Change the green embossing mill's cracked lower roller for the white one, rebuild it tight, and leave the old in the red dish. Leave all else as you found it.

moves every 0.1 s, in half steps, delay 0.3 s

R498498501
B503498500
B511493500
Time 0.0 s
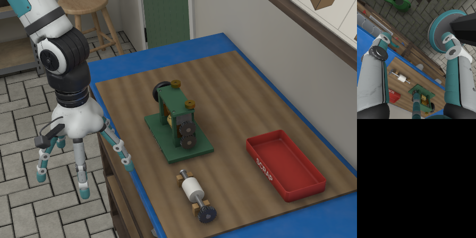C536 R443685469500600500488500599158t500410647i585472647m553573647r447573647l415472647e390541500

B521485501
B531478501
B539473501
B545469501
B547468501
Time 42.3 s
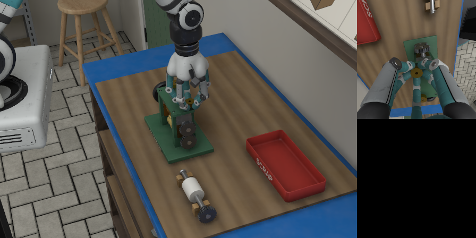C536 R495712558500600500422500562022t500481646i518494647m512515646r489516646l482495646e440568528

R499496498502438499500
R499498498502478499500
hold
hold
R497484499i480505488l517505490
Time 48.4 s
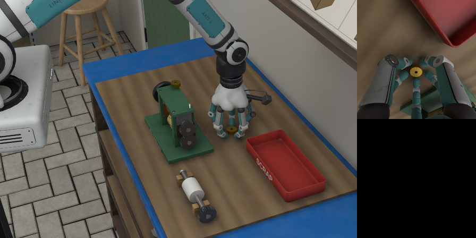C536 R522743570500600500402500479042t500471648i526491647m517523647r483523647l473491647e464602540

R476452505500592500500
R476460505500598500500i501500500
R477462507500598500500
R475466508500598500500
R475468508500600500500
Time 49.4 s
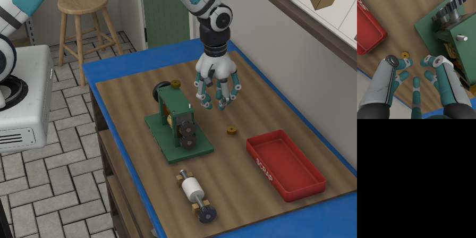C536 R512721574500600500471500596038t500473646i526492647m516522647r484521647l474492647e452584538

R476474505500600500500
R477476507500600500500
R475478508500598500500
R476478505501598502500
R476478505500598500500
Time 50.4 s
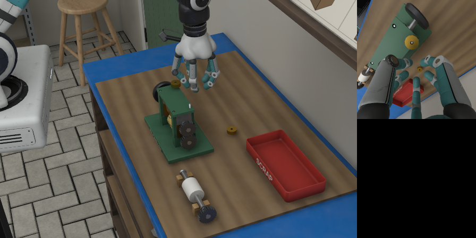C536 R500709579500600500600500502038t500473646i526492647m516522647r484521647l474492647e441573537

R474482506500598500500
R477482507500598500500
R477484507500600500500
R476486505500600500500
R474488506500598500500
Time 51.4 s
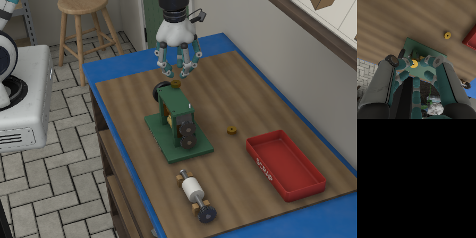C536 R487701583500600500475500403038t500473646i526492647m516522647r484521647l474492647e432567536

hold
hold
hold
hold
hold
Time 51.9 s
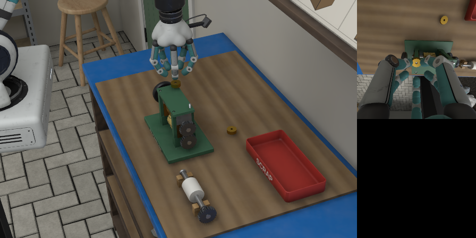C536 R485702584499600500447499415038t500473646i526492647m516522647r484521647l474492647e432567537

hold
R497500499
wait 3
R499512498t500501500m500499500l501500500
R499526498
R500534500501500497500
R500534500
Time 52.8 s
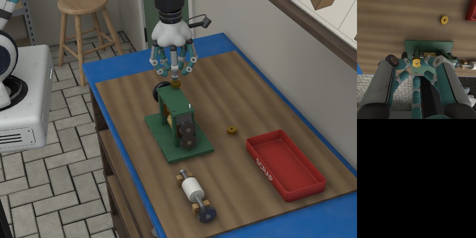C536 R485703584499600500447499415038t500473646i526492647m516522647r484521647l474492647e432567537

R496528497
R498520496
R499510498
hold
hold
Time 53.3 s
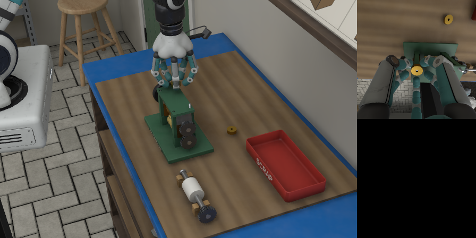C536 R485711584500600500447500415037t500474646i526492647m516521647r484521647l475492647e435571540

Rt500503500i497501500m497497500r502497500l503501500
Rt500505500i495502500m497496500r503496500l505502500
Rm497496500r503496500l505502500
Rt500505500i495502500m497495500r503495500l505502500
Rt500505500i495502500m497495500r503496500l505502500
Rt500505500i495502500m499500500l505502500
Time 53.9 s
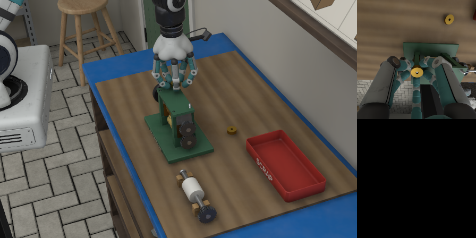C536 R485712584500600500447500415030t500477646i523493647m514519647r486519647l478493647e436571541

Rt500501500i498501499m498497499r502498499l502501499
Rt500505497i491503495m494491495r506492495l509503495
Rt500510494i485504491m489485490r510486490l515504491
Rt500513493i481506489m487483488r512483488l518506489
Rt500512493r512484489
Rm488484489
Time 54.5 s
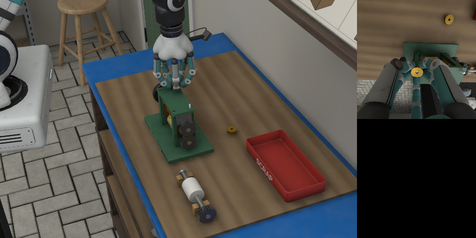C536 R485712584500600500447500415024t500481647i520494647m512517648r488516647l482494647e436571541

Rr512486490
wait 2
R496498497500456500500t500514491i478506486m486480485r515482486l521507486
R496498497500414500500t500515491i477507485m485479484r516481485l522508485
R496498497501398502500
R498498496501396502500m486479485r516482485l521509486
R498498496500396500500
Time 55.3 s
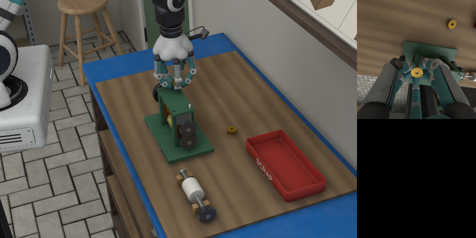C536 R485712584500600500467500406022t500482646i519494646m511516647r488515646l483494646e436571541

R497496495502396499500
R497496495500396500500
R498498496500396500500i477506485m485480485r516483486
R498498496500396500500
R500496496500398500500
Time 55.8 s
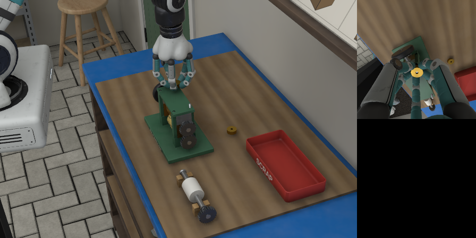C536 R485712584500600500559500419022t500482646i519495646m512515647r488514646l483494646e436571541

R500498496500398500500
R500498496500396500500
R500496496500396500500
R500496496498396501500
R500498496498396501500
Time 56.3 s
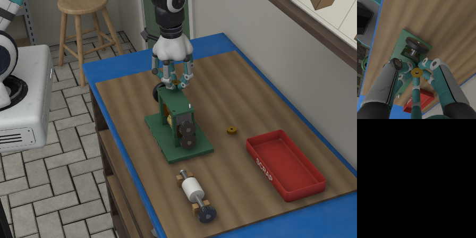C536 R485712584501600500600499502022t500482646i519494646m512515647r489515646l483495646e436571541

R501498497500396500500
R501496497500396500500
R501496497500396500500
R501498497500396500500
R501498497500398500500
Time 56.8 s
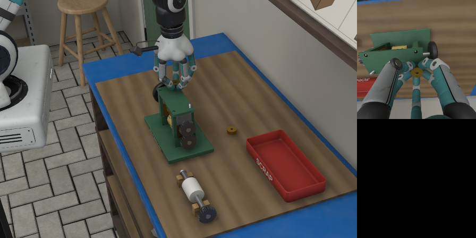C536 R486712584500600500554500584022t500482646i519494646m512515647r489515646l483495646e436571541

R499496498500398500500
R499496498500396500500i476506485m483481484r516483486l521507486
R499498498502396499500
R499498498501396497500
R499496498499396498500
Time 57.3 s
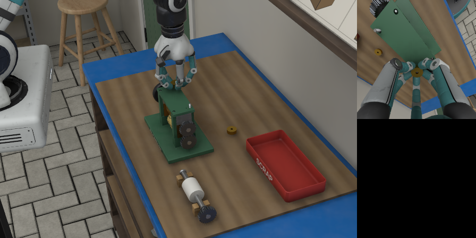C536 R486712584499600500462500593022t500482646i519494646m512515647r489515646l483495646e436571541

R499496498500396500500
R499498498500396500500t500514493i479507487m486482487r515484488l519506488
R499498498500396500500t500506497i490503495m493491495r507493495l509503495
R497496499500396500500t500499500i500499500m500499500r500499500l500501500
R497498499502424499500i500499500m501500500r500500499l499500500
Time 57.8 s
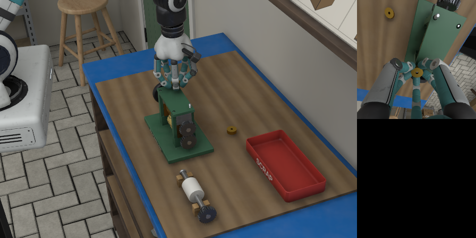C536 R486712584500600500402500521022t500482646i518494646m512516647r489515646l483495646e436571541

R499498498502466499500t500499500i500499500m500500499r500500499
R499498498i500500499m500500499r500501499l500500499
Rt500498499i502500499m501501499r500501499l499500499
Rt500497499i504499499m502503499r499503499l497499499
Rt500497500r499503500
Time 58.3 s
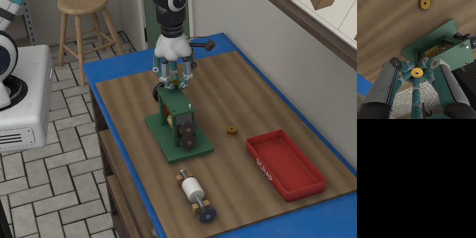C536 R486712584500600500409500458026t500480646i520493647m513518647r487517647l481494647e436571541

Ri502499500l497499500
R498498496500526500500t500498501i501500501l497499501
R497498495500568500500
R497498495500596500500
R498498496500602500500t500499500
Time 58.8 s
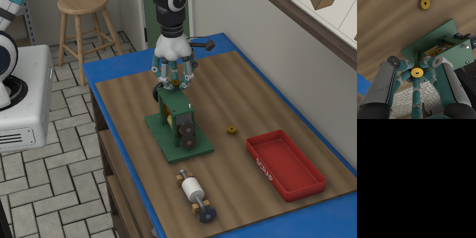C536 R486712584500600500408500461033t500477646i524492646m515521646r486520646l478493646e436571541

R499498498500602500500
R499498498500604500500
R499498498500604500500
R498498496500604500500
R498498496500604500500
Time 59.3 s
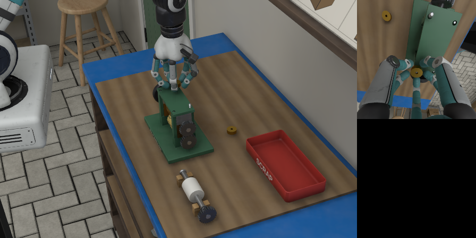C536 R486712584500600500411500546034t500475646i524492647m515521646r486520646l477492646e436571541

R497498499500604500500
R497498499500604500500
R499498498500604500500
R499498498500602500500
R498498496500602500500
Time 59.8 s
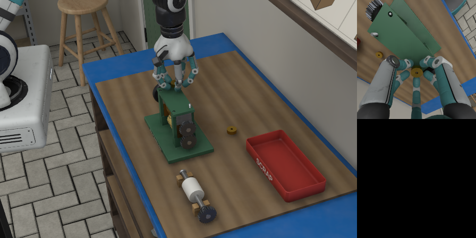C536 R486712584500600500489500599034t500475646i524492647m515521646r486520646l477492646e436571541

R498498496500604500500
R499498498500604500500
R497498499500604500500
R497498499500604500500
R498498496500604500500
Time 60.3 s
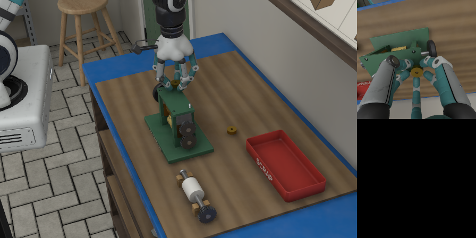C536 R486712584500600500576500565034t500475646i524492647m515521646r486520646l477492646e436571541

R498498496502604499500
R499498498502604499500
R499498498500602500500
R499498498500602500500
R499498498500604500500
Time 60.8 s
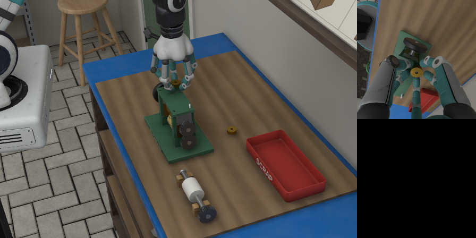C536 R486712584500600500597500474034t500475646i524492647m515521646r486520646l477492646e436571541

R496498497500604500500
R496498497500604500500m501500500
R499496498500604500500t500503500i496501500m499498500r502498500l503501500
R499496498500602500500t500504500i495501500m498497500r502497500l504502500
R499498498499576498500i495502500
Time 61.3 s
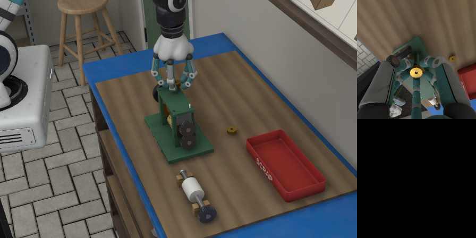C536 R486712584500600500533500406034t500475646i524492647m515521646r486520646l477492646e436571541

R498498496499536498500t500504500i495502500m498497500r502497500l504502500
Rt500504500i495502500m498497500r502497500l500499500
Rt500499500i499500500m498497500r503496500l500499500
Rm497497500r499500500
R497500499500472500500m497496500
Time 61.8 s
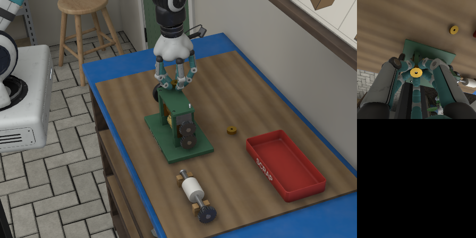C536 R486712584500600500470500405027t500479647i519494647m513518646r488517647l480494647e436571541

R497500499500428500500t500505498i493503497m498497498r504495497l505502498
R497498499500402500500t500510496i485505493m494491494r509489494l513505494
R499498498501394502500t500514493i479506488m490485489r513483489l519507489
R499498498501394502500t500514493i478506487m489484489l519507489
R498496496502394499500
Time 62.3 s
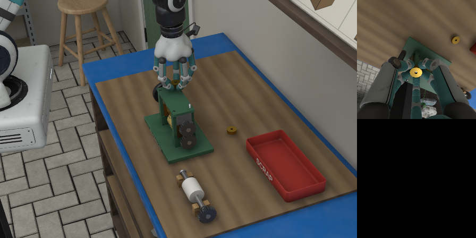C536 R486712584500600499504499400024t500479646i519495647m510516647r488516646l480493647e436571541

R496496497502394499500i479505487m490485489r511484489
R496496497500394500500
R498496496500394500500i478504487m491485489
R498496496500392500500
R498496496500392500500
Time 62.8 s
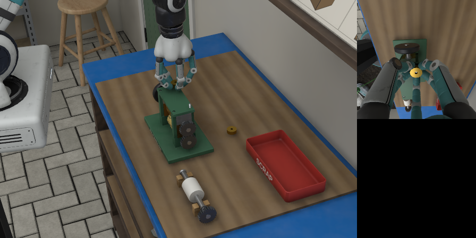C536 R486712584500600500586500449021t500481646i518496647m510515646r489515646l482493646e436571541

R498496496500394500500
R498496496500394500500
R498496496500394500500m491485490l517508489
R498496496500394500500
R500496496500394500500
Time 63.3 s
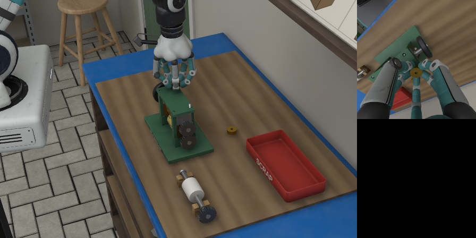C536 R486712584500600500590500545022t500481646i518496647m510515646r489515646l482493646e436571541

R500496496499394498500
R500496496499392498500
R500496496500392500500
R501496497500394500500
R501496497500394500500
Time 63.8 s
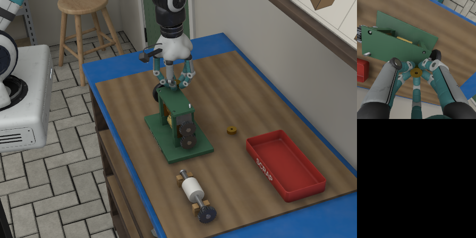C536 R485712584500600500511500599022t500481646i518496647m510515646r490515646l482494646e436571541

R501496497500394500500
R501496497502394499500
R501496497502394499500i478503487r511482488
R501496497500394500500
R499496498500392500500t500507497i487502494m495491495r506490494l510504495
